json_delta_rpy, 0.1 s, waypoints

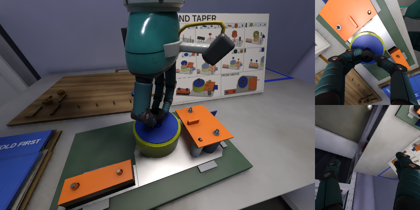R 344 -251 275, 32 -12 -94, 35 94 0, 126, tips 0 -75 146, 12 74 147, -12 74 147. L 312 111 113, 2 0 -100, -100 -6 -2, 23, tips 0 20 145, 12 -20 146, -12 -19 146. Base. Head 28 40. Camera 183 39 255, 68 36 -64, 47 -88 0

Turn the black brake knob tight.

{"right": {"position": {"x": -0.6, "y": 0.8, "z": -0.5}, "rotation": {"roll": 0.1, "pitch": 0.2, "yaw": 0.3}}, "left": {"position": {"x": -0.3, "y": 1.3, "z": 0.4}, "rotation": {"roll": 0.5, "pitch": -0.4, "yaw": -40.4}, "grip": 0.07, "thumb": {"thumb_x": 0.0, "thumb_y": -19.3, "thumb_z": -8.0}, "index": {"index_x": 0.0, "index_y": 13.4, "index_z": -4.7}, "middle": {"middle_x": 0.0, "middle_y": 13.1, "middle_z": -4.6}}, "base": {"forward": 0.5, "left": 0.0, "turn_left": 0.0}, "head": {"pan": 0.0, "tilt": -0.1}}
